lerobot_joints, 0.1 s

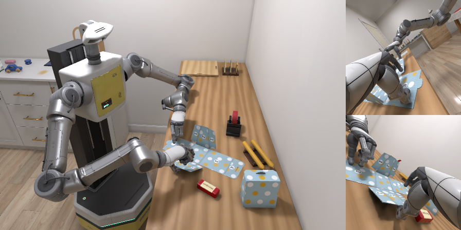R joints 35 54 -30 118 76 -41 -7, 640 -140 876, 26 43 -87, 45 74 50, 38, tips 13 14 128, 16 89 129, 7 47 80, -11 44 71. L joints 38 50 -56 135 35 -38 27, 508 -1 848, 22 -45 -87, -36 79 -49, 36, tips 13 -15 128, 16 -88 129, 7 -47 80, -11 -44 72. Torso joints 592. Base. Camera 994 -846 1643, -42 72 -55, 87 50 -1
{"right_j1.pos": 34.9, "right_j2.pos": 54.2, "right_j3.pos": -30.4, "right_j4.pos": 118.3, "right_j5.pos": 76.0, "right_j6.pos": -41.3, "right_j7.pos": -7.4, "right_grip.pos": 37, "right_thumb_x.pos": 13.1, "right_thumb_y.pos": 13.5, "right_thumb_z.pos": 127.6, "right_index_x.pos": 15.9, "right_index_y.pos": 88.5, "right_index_z.pos": 129.0, "right_middle_x.pos": 6.7, "right_middle_y.pos": 46.8, "right_middle_z.pos": 80.1, "right_ring_x.pos": -10.7, "right_ring_y.pos": 43.5, "right_ring_z.pos": 71.4, "left_j1.pos": 38.3, "left_j2.pos": 49.8, "left_j3.pos": -55.7, "left_j4.pos": 135.1, "left_j5.pos": 34.7, "left_j6.pos": -38.1, "left_j7.pos": 27.4, "left_grip.pos": 35, "left_thumb_x.pos": 13.4, "left_thumb_y.pos": -15.2, "left_thumb_z.pos": 127.7, "left_index_x.pos": 16.3, "left_index_y.pos": -88.4, "left_index_z.pos": 128.8, "left_middle_x.pos": 6.7, "left_middle_y.pos": -47.1, "left_middle_z.pos": 79.9, "left_ring_x.pos": -10.8, "left_ring_y.pos": -43.5, "left_ring_z.pos": 71.5, "t1.pos": 592.0, "forward.pos": 0.0, "left.pos": 0.0, "turn_left.pos": 0.0}

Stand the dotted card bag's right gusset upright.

{"right_j1.pos": 38.2, "right_j2.pos": 52.7, "right_j3.pos": -30.9, "right_j4.pos": 119.5, "right_j5.pos": 72.4, "right_j6.pos": -43.7, "right_j7.pos": -1.6, "right_grip.pos": 37, "right_thumb_x.pos": 12.8, "right_thumb_y.pos": 13.7, "right_thumb_z.pos": 127.6, "right_index_x.pos": 15.9, "right_index_y.pos": 88.5, "right_index_z.pos": 129.0, "right_middle_x.pos": 6.7, "right_middle_y.pos": 46.8, "right_middle_z.pos": 80.2, "right_ring_x.pos": -10.7, "right_ring_y.pos": 43.5, "right_ring_z.pos": 71.1, "left_j1.pos": 37.8, "left_j2.pos": 49.6, "left_j3.pos": -55.8, "left_j4.pos": 134.7, "left_j5.pos": 34.4, "left_j6.pos": -37.6, "left_j7.pos": 27.2, "left_grip.pos": 42, "left_thumb_x.pos": 12.4, "left_thumb_y.pos": -8.1, "left_thumb_z.pos": 128.2, "left_index_x.pos": 16.3, "left_index_y.pos": -88.5, "left_index_z.pos": 128.8, "left_middle_x.pos": 6.7, "left_middle_y.pos": -47.1, "left_middle_z.pos": 80.0, "left_ring_x.pos": -10.7, "left_ring_y.pos": -43.5, "left_ring_z.pos": 71.6, "t1.pos": 591.7, "forward.pos": 0.0, "left.pos": 0.1, "turn_left.pos": 0.0}
